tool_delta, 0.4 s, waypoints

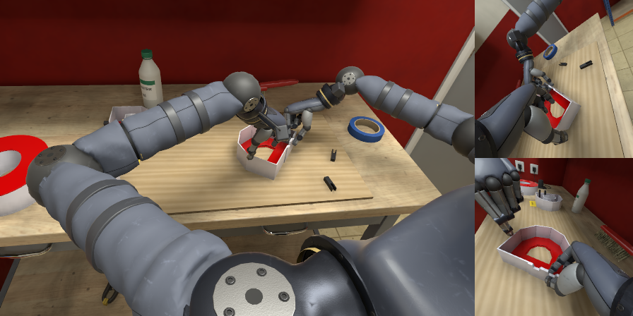R 185 534 679, -18 91 -38, -91 -1 41, 0, tips 16 30 124, 18 46 124, 6 46 62, -10 43 55, -22 42 51. L 96 473 562, -9 99 12, -77 1 -63, 45, tips 15 -4 125, 15 -83 125, 6 -44 74, -10 -40 66, -21 -39 60. Base. Camera 587, 4 67 74, 100 -6 0

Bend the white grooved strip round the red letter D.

R500500500500500500499t501509498i501493497m500500500r500499500l501499500 L535433495515468550480t500486499i500512500m500500499r500501501l500500500 B500500500
